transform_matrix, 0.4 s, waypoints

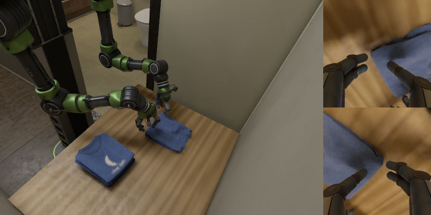R 498 10 73, 4 4 -100, -71 -70 -6, 35, tips 0 -27 146, 12 25 147, -12 26 147. L 496 158 73, 5 -3 -100, 86 -51 6, 36, tips 0 27 145, 12 -26 147, -12 -26 146. Base. Camera 820 -537 903, -29 62 -73, 85 51 9
right matrix: 0.703 -0.710 0.044 0.498 -0.711 -0.702 0.042 0.010 0.001 -0.061 -0.998 0.073; gripper: 0.035; thumb: 0.000 -0.027 0.146; index: 0.012 0.025 0.147; middle: -0.012 0.026 0.147
left matrix: 0.509 0.859 0.054 0.496 0.861 -0.508 -0.030 0.158 0.002 0.061 -0.998 0.073; gripper: 0.036; thumb: 0.000 0.027 0.145; index: 0.012 -0.026 0.147; middle: -0.012 -0.026 0.146
base: 0.000 0.000 0.000

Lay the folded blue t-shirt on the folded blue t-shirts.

right matrix: 0.703 -0.710 0.043 0.499 -0.711 -0.701 0.042 0.012 0.000 -0.060 -0.998 0.033; gripper: 0.036; index: 0.012 0.025 0.146
left matrix: 0.503 0.862 0.056 0.496 0.864 -0.502 -0.034 0.154 -0.001 0.066 -0.998 0.033
